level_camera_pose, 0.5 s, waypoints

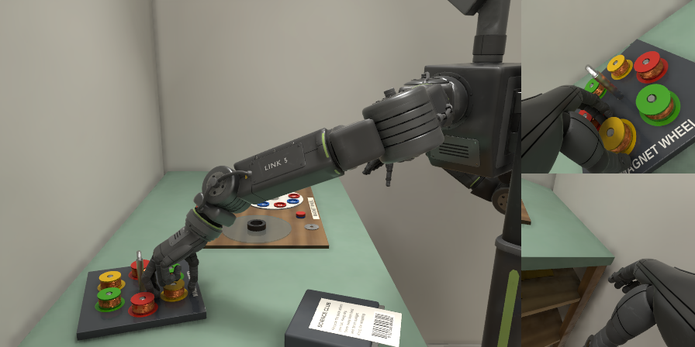R 388 417 1405, -35 93 -3, -58 -20 79, 81, tips 13 -10 103, 18 89 104, 3 90 105, -11 90 102, -24 88 86. L -155 399 679, -2 100 1, 96 2 27, 47, tips 13 -9 105, 20 -69 106, 5 -69 105, -8 -34 55, -18 -34 48. Base. Camera 430, 0 27 96, 100 1 0
R597604601465593497442480579081t500500500i500500500m500500500r500500500l500500500 L461600420498600501596502527047t500500500i500500500m500500500r500500500l500500500 B500500500

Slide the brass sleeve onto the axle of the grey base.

R597604601465594497441481579081 L461582425498600501596502527047t499501500i500499500r500500501l501500502
